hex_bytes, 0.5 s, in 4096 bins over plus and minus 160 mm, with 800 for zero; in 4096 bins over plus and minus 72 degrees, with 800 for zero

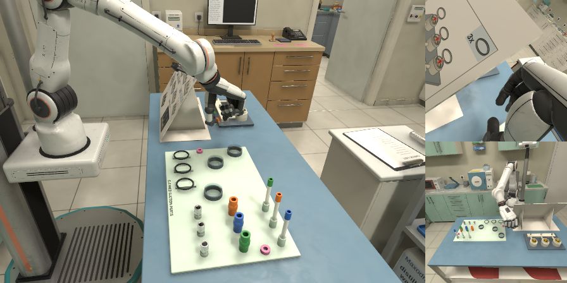R 45 452 874, 1 100 0, 70 -1 71, 14, tips 25 41 155, 24 93 157, 9 62 105, -14 57 93, -30 55 84. Base. Camera 541, 2 52 86, 100 -4 0

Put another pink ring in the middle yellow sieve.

7F7431A4C7FE7F95EDE50800800800800800800800800800800800800800800800800800800
